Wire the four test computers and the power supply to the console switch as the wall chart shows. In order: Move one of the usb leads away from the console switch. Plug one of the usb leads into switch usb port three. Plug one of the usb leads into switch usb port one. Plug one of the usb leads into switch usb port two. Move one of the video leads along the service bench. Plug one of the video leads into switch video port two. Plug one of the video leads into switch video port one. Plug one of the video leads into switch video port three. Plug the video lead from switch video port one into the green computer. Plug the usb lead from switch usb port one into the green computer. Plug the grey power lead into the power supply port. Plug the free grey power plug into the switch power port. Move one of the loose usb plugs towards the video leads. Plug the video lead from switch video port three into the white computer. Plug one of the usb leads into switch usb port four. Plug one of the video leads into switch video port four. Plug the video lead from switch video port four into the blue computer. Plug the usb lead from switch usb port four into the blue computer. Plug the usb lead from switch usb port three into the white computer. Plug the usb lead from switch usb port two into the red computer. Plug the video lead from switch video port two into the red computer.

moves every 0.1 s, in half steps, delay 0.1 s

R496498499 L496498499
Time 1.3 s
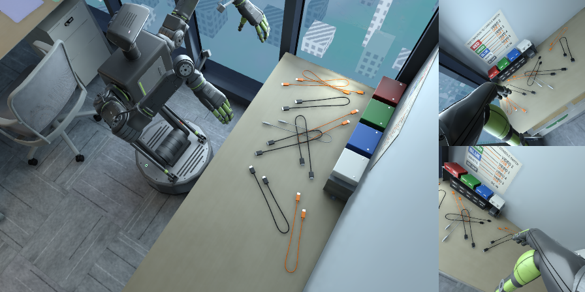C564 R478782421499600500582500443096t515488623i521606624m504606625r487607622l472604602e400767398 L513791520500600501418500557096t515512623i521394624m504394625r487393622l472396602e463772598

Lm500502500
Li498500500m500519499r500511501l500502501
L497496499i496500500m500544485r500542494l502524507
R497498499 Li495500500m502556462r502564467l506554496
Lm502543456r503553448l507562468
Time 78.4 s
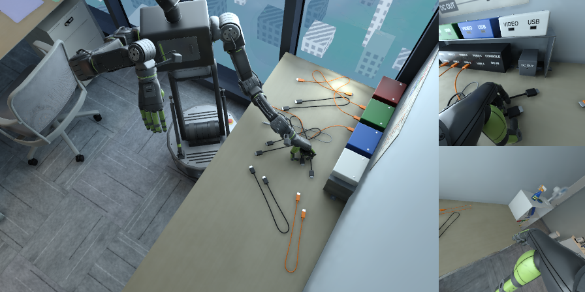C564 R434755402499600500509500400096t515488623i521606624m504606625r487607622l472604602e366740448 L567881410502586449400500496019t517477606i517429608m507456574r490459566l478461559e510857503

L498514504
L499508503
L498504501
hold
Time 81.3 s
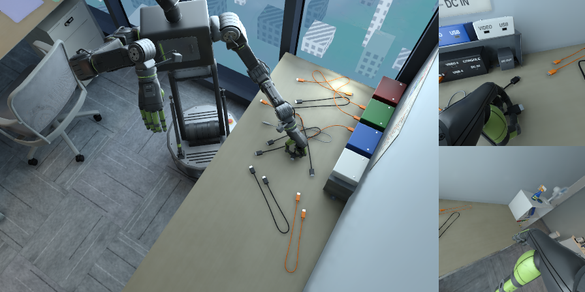C564 R434755402499600500509500400096t515488623i521606624m504606625r487607622l472604602e365740448 L556880416477587456412500547007t519469607i518439608m507456563r490458557l478458551e522855522

L480488521498542501500
L481486523498540501500
L481486523500540500500
L483482522500542500500
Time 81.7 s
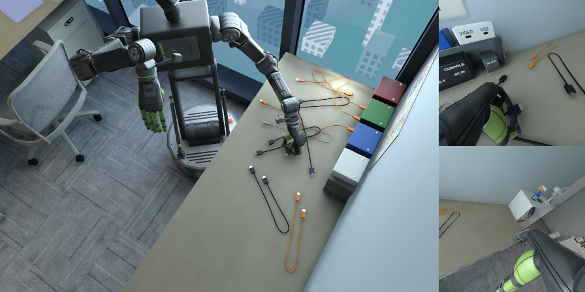C564 R434755402499600500509500400096t515488623i521606624m504606625r487607622l472604602e365740448 L551879421464587465431500573007t519469607i518439608m507455562r490458557l478458551e532849530

L485480525501542502500
L484480528499542503500
L482482529499546503500
L481488530498548501500
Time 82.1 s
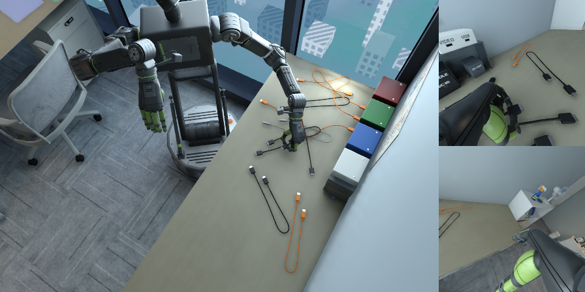C564 R434755402499600500509500400096t515488623i521606624m504606625r487607622l472604602e365740448 L547876427455587478457500590007t519469607i518439608m507455562r490458557l478458551e542842534

L482512529500546500500
L483534526501538502500
L490538515501522502500
L495532508500508500500
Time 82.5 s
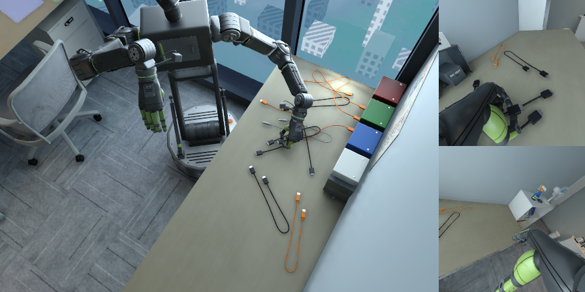C564 R434755402499600500509500400096t515488623i521606624m504606625r487607622l472604602e365741448 L544879433451587494489500599007t518469607i518439608m507455562r490458557l478458551e546838533

L498520504
hold
hold
hold
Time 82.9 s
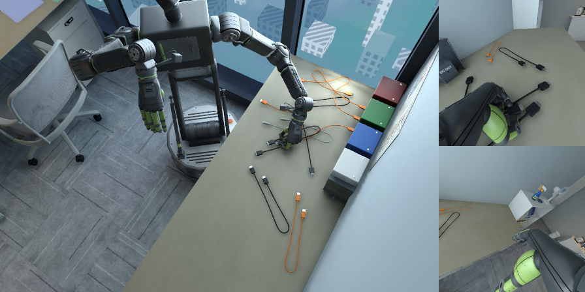C564 R434755402499600500509500400096t515488623i521606624m504606625r487607622l472604602e365741448 L543884434450587496492500600007t518469607i518439608m507455562r490458557l478458551e545839533

Li504519489r500499499
Lt501487494i503513492m500501503r500500501l501501501
Lt499498498i500500497m500502507r500503503l501501503
Lt499507500i499491499m499500508r500503507l501503506
Lt498509500i498490499m499500509r500501508l501502507
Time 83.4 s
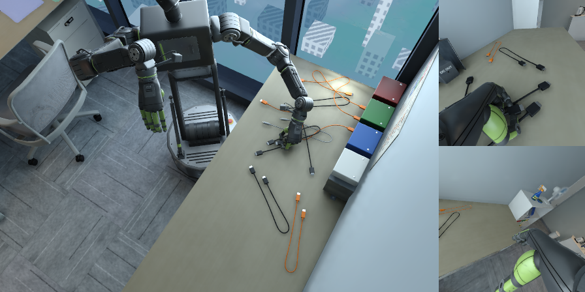C564 R434755402499600500509500400096t515488623i521606624m504606625r487607622l472604602e365741448 L543884434450587496492500600007t518469607i519439608m507456565r490458558l479459552e545839533

Lt498510501i498490500r500500506l500501505
Lt499504500i499496500l500500502
Li500500501l500500501
Lt500499500
